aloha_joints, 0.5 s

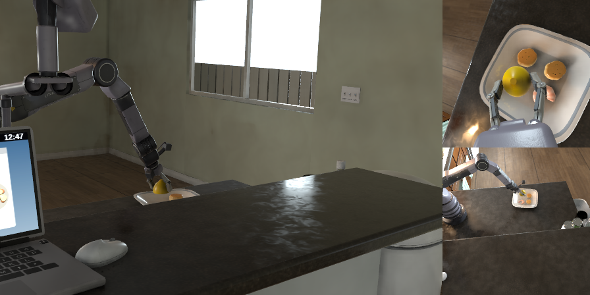R joints -8 66 85 -74 -13 -124, 600 129 69, 50 30 -81, 50 -87 -1, 53. Camera -351 -1370 544, 62 77 -19, 78 -62 4
[-0.140, 1.149, 1.475, -1.295, -0.235, -2.164, 0.57]

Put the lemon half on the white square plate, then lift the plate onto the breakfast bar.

[-0.143, 1.175, 1.457, -1.256, -0.233, -2.210, 0.47]
